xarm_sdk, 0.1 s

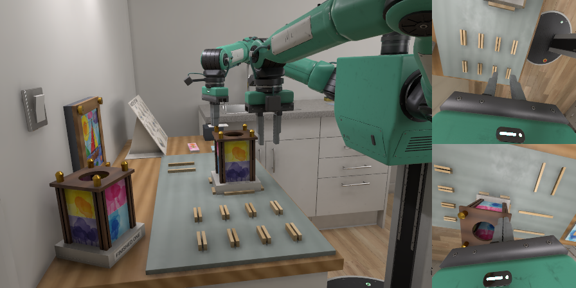R 566 -183 1029, 2 1 -100, 35 -94 0, 1. L 467 129 1035, 0 0 -100, -100 0 0, 29. Base. Camera 688 881 1225, -11 -96 -25, -99 12 -3
right.set_servo_cartesian([566.0, -183.4, 1028.7, 179.8, -1.4, 20.3])
right.set_gripper_position(6)
left.set_servo_cartesian([466.9, 129.3, 1035.1, 179.7, -0.2, -89.8])
left.set_gripper_position(221)
base.move(0.0, 0.0, 0.0)

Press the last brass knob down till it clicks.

right.set_servo_cartesian([562.7, -183.8, 1026.1, 179.8, -1.4, 20.3])
right.set_gripper_position(39)
left.set_servo_cartesian([464.0, 129.7, 1037.2, 179.9, -0.2, -89.8])
base.move(0.2, 0.0, 0.0)
